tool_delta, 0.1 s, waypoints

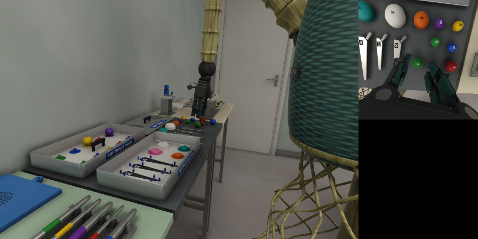R 111 237 1068, -12 99 6, 51 1 86, 44. Base. Camera 320, 1 25 97, 100 -4 0

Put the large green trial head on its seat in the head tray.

R499501505499500498500 B500500499
